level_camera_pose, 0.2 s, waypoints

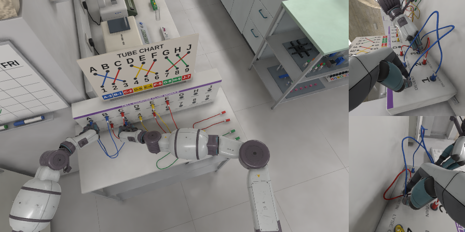R -265 1057 457, -29 49 83, -95 -4 -31, 0, tips 19 42 153, 28 68 156, 9 56 78. L -420 958 412, -22 53 82, -96 6 -29, 0, tips 22 -45 154, 24 -72 156, 9 -56 78. Base. Camera 2002, 0 90 44, 100 0 0
R434764364471549583405496469000t500500500i500500500m500500500 L395740353478553582404506471000t500500500i500500500m500500500 B500500500

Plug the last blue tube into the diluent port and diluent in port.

R433765366471549583405496470000t504521493i500479491 L394740355478553582404506471000t503477492i504524491
